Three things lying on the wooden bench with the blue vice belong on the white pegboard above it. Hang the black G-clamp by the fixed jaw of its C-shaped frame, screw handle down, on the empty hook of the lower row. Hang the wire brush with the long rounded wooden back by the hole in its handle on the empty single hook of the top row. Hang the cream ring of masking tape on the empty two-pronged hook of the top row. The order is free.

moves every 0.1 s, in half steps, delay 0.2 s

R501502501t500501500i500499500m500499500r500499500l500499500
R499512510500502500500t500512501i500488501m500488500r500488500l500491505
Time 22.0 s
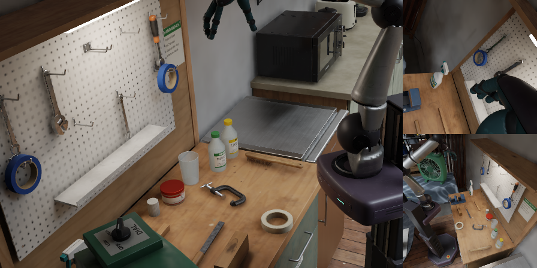C528 R511608587500600500404500471096t515488623i521606624m504606625r487607622l472604602e610601575

R494528523500506500500t500512501i500486501l500492504
R486552545500512500500t500514501i500487500m500488500r500489500
R477576568500516500500t500513500i500488500m500488500r500488500l501489503
R474598588500524500500t500513500i500488500m500488500r500488500l500488502
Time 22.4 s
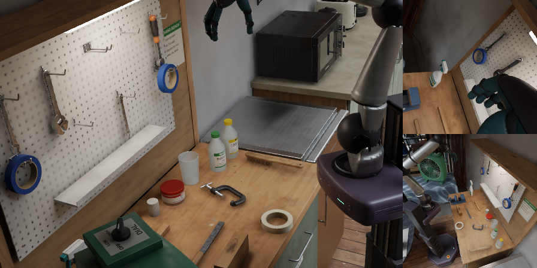C528 R511610589500600500404500473080t515499624i521593625m504595625r488595622l472595607e610601575

R476614603500530500500t500505500i500495500m500489500r500489500l500495501
R482620612500534500500t500504500i500496500m500495500r500495500
R486622616501538501500t500504500i500497500m500499500r500497500l500499499
R491620619501540501500t501519498i500489499m500497499
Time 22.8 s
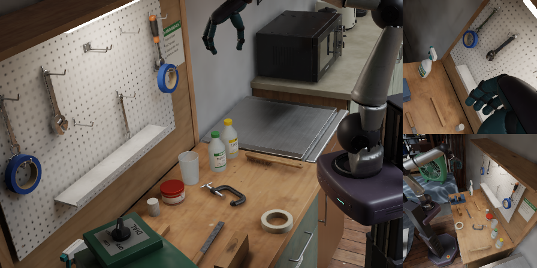C528 R506626603500600500401500487055t515511625i521581625m504581625r488581622l473584610e610601575

R496620620501544501500t500506500i500496500
R501620620500546500500t500496500i500503500m500499500
R506620622500548500500
R511618622500550500500
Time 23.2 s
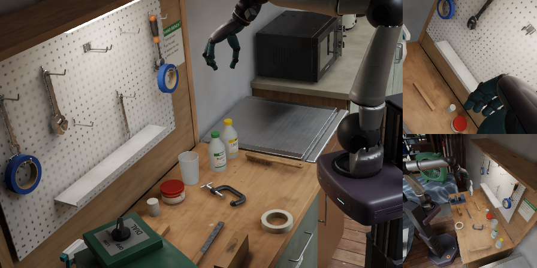C528 R505646623500600500401500510039t515522624i521574625m504578625r488580622l473582609e606600574

R515616623503552500500
R520616622503552500500
R524614623503554500500
R527614623501556501500
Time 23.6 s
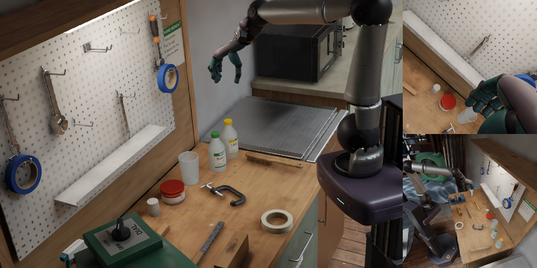C528 R506666643500600499408501538049t515515624i521579625m504579625r488580622l473582609e597599576

R530614623501558501500
R532614623501560501500
R534614622501560499500
R538614620501562499500
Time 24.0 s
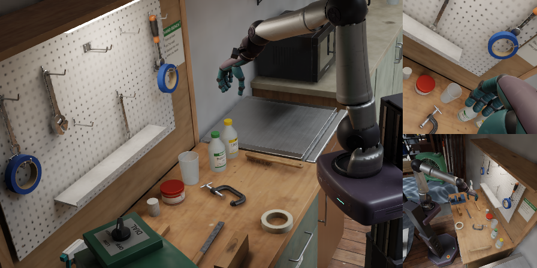C528 R511687666500600499427500568049t515515624i521579625m504579625r488580622l473582609e579600583

R540614619501562499500
R541616617501562501500
R542616616503564500500
R544618615503564500500
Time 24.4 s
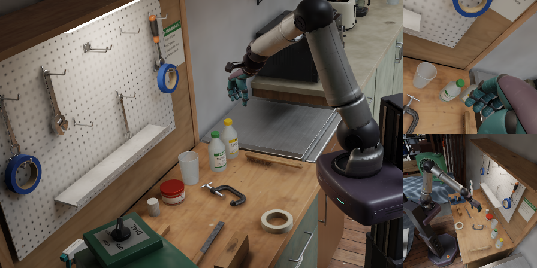C528 R517703683501600499452501587049t515515624i521579625m504579625r488580622l473582609e565605591

R545618613503564500500
R545620610503564500500
R548622608501566501500
R547624603501566501500
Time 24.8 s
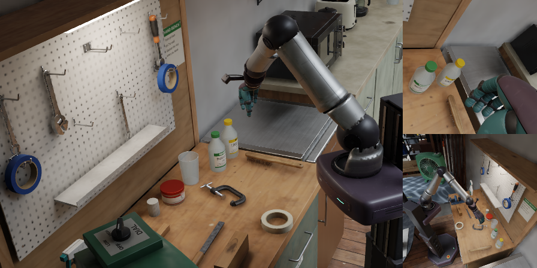C528 R524723703500600499486501599049t515515624i521579625m504579625r488580622l473582609e545619603

R547628598501566501500
R544634589501564499500
R541640581501560499500
R535640566501552499500
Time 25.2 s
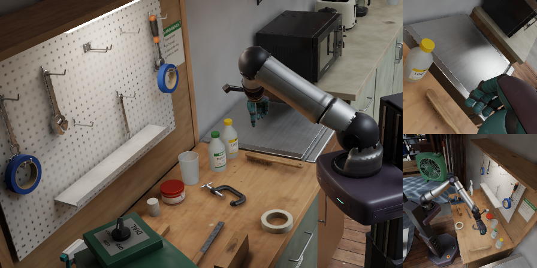C528 R533746722500600499529501596049t515515624i521579625m504579625r488580622l473582609e525651618

R530636550503542500500
R521614530503530500500
R513586516
R507552507500508500500
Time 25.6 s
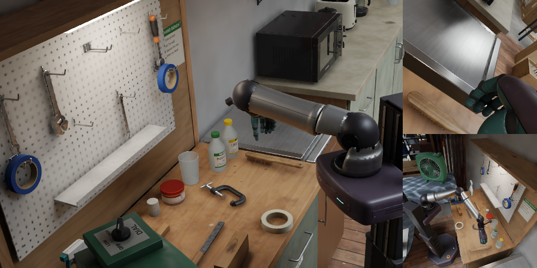C528 R537766732500600499551501586049t515515624i521579625m504579625r488580622l473582609e522674626

R504528501
hold
hold
hold
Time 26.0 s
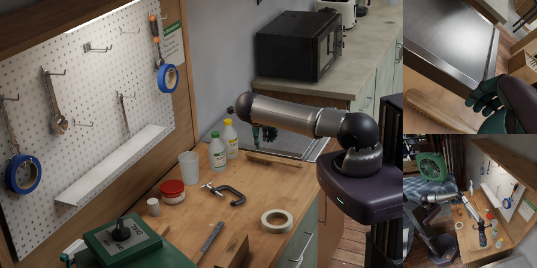C528 R538775733500600499556501583049t515515624i521579625m504579625r488580622l473582609e523685629

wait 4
R504500499
hold
hold
hold
R506516506
R511536514501498501500
R520564525
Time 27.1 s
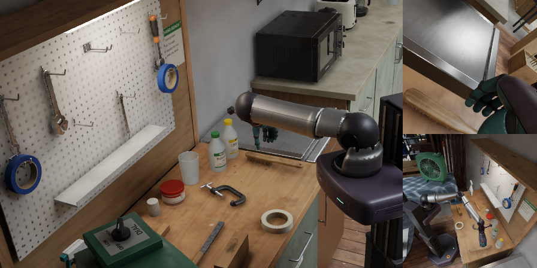C528 R539775733500600499556501583049t515515624i521579625m504579625r488580622l473582609e524685629

R523584531
R521590527501498501500
R514586517
R507568507
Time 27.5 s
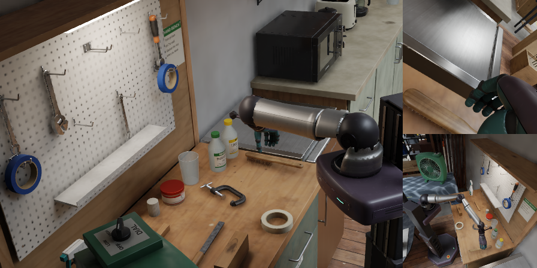C528 R541786737500600499555501583049t515515624i521579625m504579625r488580622l473582609e529695635

R504550501
R501530499
hold
hold
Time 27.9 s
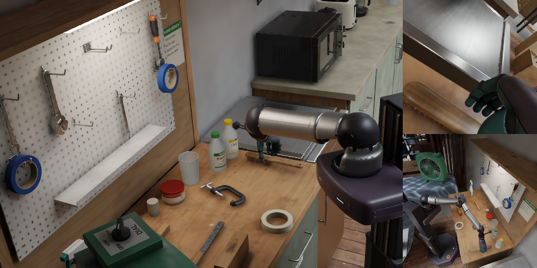C528 R542796739500600500554500584049t515515624i521579625m504579625r488580622l473582609e532701637

hold
hold
Rt500505500i500495500m500495500r500495500l500495500
hold
Rt500505500i500495500m500495500r500495500l500495500
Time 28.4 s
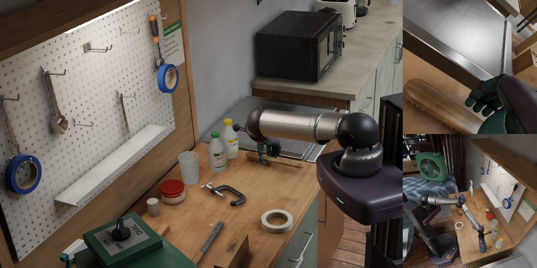C528 R542798739499600500554500584049t515515624i521579625m504579625r488580622l473582609e532703637

Rt500504500i500495500m500495500r500495500l500495500
Rt500504500i500495500m500495500r500495500l500495500
Rt500504500i500496500m500495500r500495500l500495500
Rt500504500i500496500m500495500r500495500l500495500
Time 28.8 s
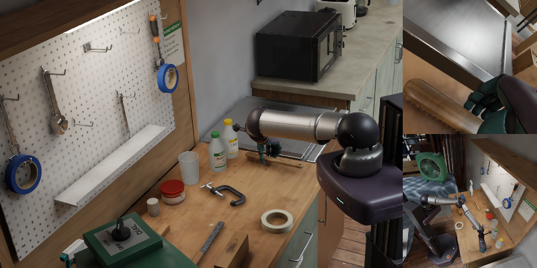C528 R542798739499600500554500584034t515521624i521571625m504571625r488571622l473574609e532703637

Rt500504500i500496500m500495500r500495500l500495500
Rt500504500i500496500m500495500r500495500l500495500
Rt500499500i500495500m500501500r500494500l500495500
Rt501516496i500493498m500496498r500496500l500496500
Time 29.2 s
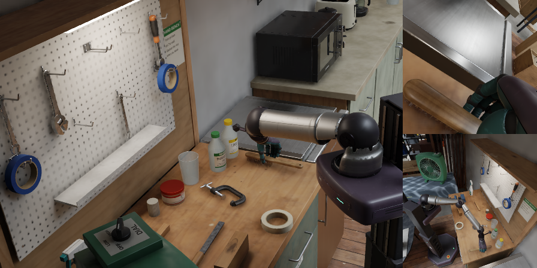C528 R542798739499600500554500584027t515524625i521567625m504566626r488565622l472567609e532703637

Rt503532488i499486495m500492496r500496498
Rt505544480i499480492m500489495r501493498
Rt504541481
Ri500477491m501488495r501494498l500499500
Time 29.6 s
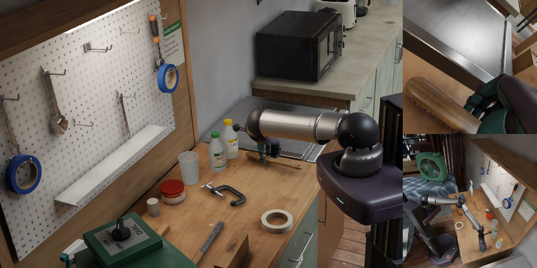C528 R542798739499600500554500584024t517527624i520566625m504565625r487563622l472564609e532703637

Rt502540482m501488496r500493498
hold
hold
hold
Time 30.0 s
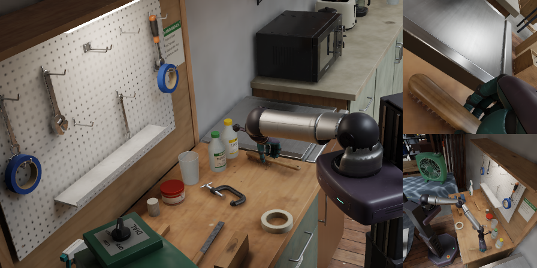C528 R542798739499600500554500584023t518527624i522566625m504565625r487562622l472563609e532703637

R501482499
R500458497t500540481
R497424494501498501500e475438486
R496396490501492501500e469410477
R489370480503476503500
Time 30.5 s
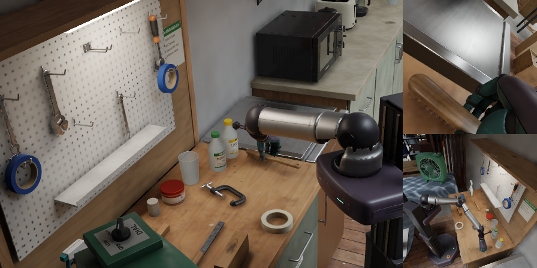C528 R542794739499600500554500584023t518527624i522566625m504565625r487562622l472563609e531701637

R484354467506460506500
R477348455507444507500
R473348445507436507500
R466350438508428508500t499540481r501492497
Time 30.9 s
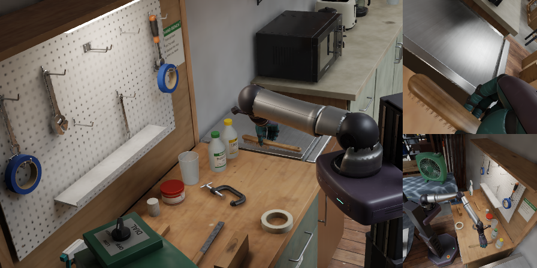C528 R540772736497600502541499591023t518527624i522566625m504565625r487562622l472563609e527681633

R462352436510424507500
R456350434514420508500
R452350432517418508500
R452354432518420507500
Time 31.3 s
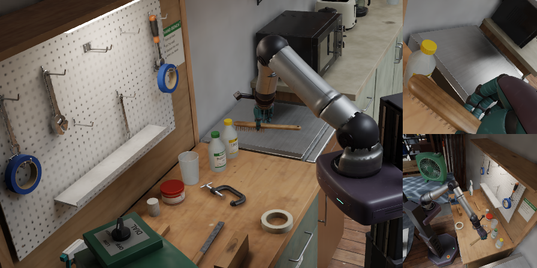C528 R534748726491600504502496600023t517527624i522566625m504565625r487562622l472563609e543642632

R452360435520422506500
R460388446517436506500
R470418462513452504500
R482446473507466504500
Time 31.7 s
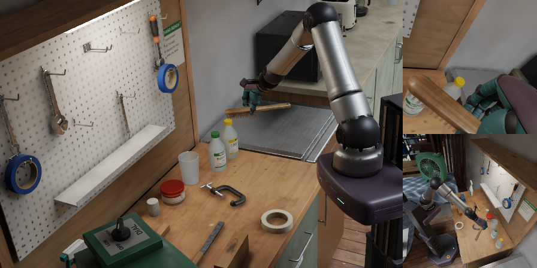C528 R525722714484598510455484588023t517527624i522566625m504565625r487562622l472563609e584618631

R484458479506472503500
R487462479506474503500t498540481
R486462477506476503500e541496493
R483456472507472501500e521486482
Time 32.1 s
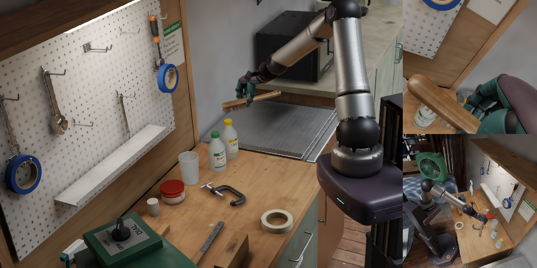C528 R522714710481598511440479577023t517527624i522566625m504565625r487562622l472563609e596617630

R477446466510464501500e506478472
R470438462514458503500e500476466
R466428458517452503500e499476462
R459416448520442503500e492474458
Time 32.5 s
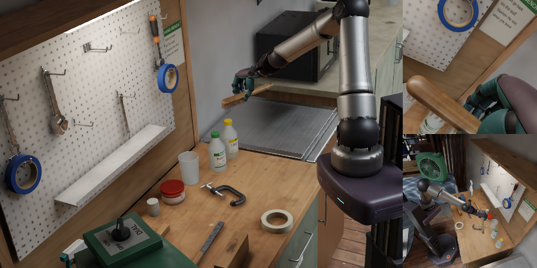C528 R519707706479597512429476566023t516527624i522566625m504565625r487563622l472563609e598615628

R453402439524432501500e483470452
R448394434527426501500e470470450
R443392432531424500500e462474453
R441394432533422499500e455480460
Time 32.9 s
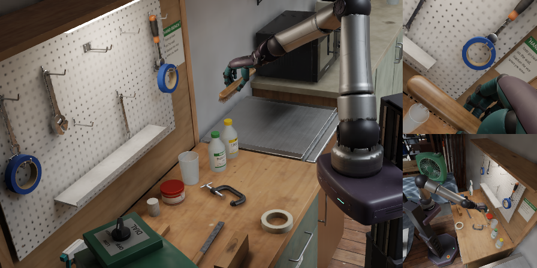C528 R510690696472595516410469530023t516527624i522566625m504565625r487563622l472563609e596610619

R439398434533422499500e453486467
R441400435534424497500
R441404438535424496500
R438408441538426496500
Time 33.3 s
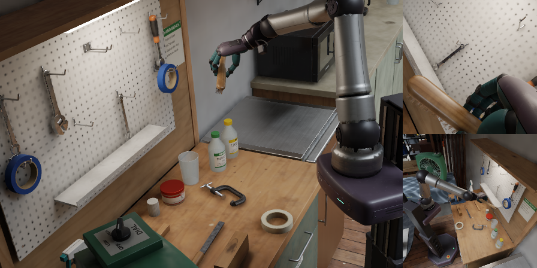C528 R501674687466592519406468488023t516527624i522566625m504565625r487563622l472563609e591607614

R436412445538426496500
R432416449540428494500
R431422456540430494500
R432434466538436493500
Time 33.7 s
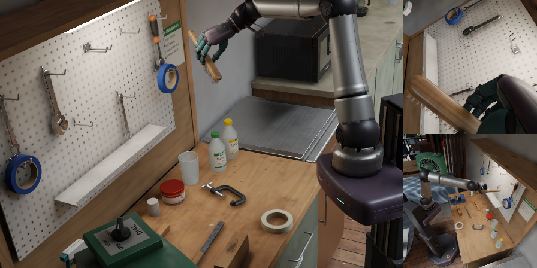C528 R490658677459588523421478443023t516527624i522566625m504565625r487563622l472563609e586608614

R435448477534444494500
R442464490524460496500
R453478499516476499500
R472490503507488499500t499539482r502491496
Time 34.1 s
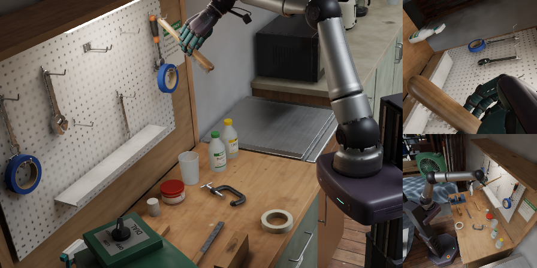C528 R477647672453584526448497414023t516527624i522566625m504565625r487563622l472563609e574614622

R489496500
hold
Rr501492497
hold
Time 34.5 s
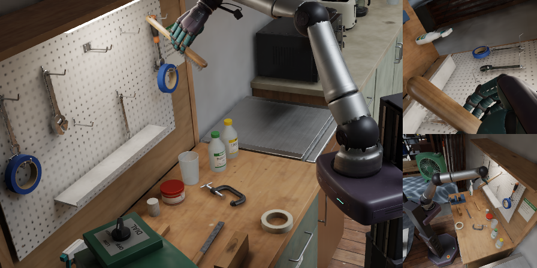C528 R473645673452584526453500412023t516527624i522566625m504565625r488563622l472563609e570617625

hold
R496506496503498500500
R484518490507494501500
R475524486507492501500
R470526482
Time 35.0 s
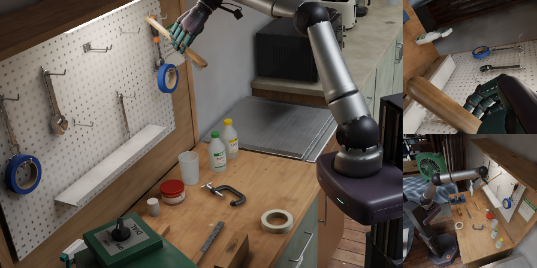C528 R473646672452584526453500412023t516527624i522566625m504565625r488563622l472563609e570617625

R476518484
hold
hold
hold
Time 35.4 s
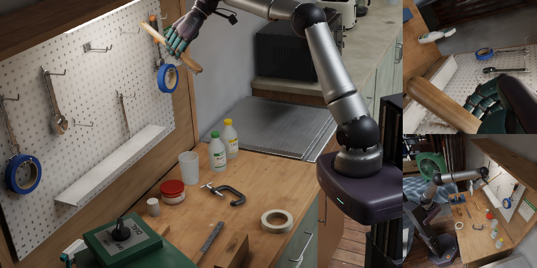C528 R468649670451583527456503410023t516527624i522566625m504565625r488563622l472563609e567618625

hold
hold
hold
R504500496
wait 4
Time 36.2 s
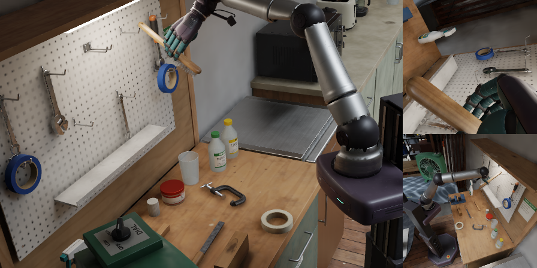C528 R467650670451583527456503410023t516527624i522566625m504565625r488563622l472563609e567618625

R500502497
R497504494499498501500
R493506493
R490508490
R492512494
R497516500
